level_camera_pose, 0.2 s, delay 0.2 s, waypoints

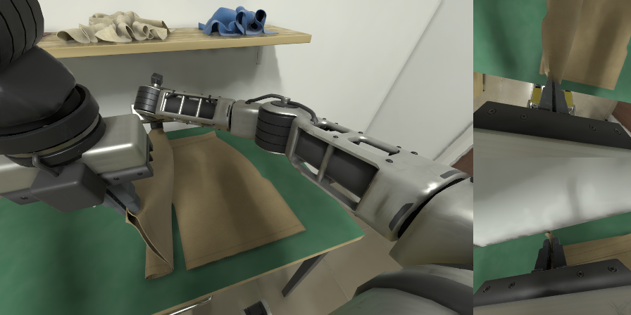R -267 299 523, -36 60 71, 93 13 36, 6. L -147 204 134, -3 99 13, 95 -1 30, 3. Base. Head -22 42. Camera 1217, 0 67 74, 100 0 0
R433575381464560571593513536006 L463551284497599513595499530003 B500500500 E500500

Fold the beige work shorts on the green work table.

R432574380464560571593513535008 L463551283496599513595499531004 B500500499
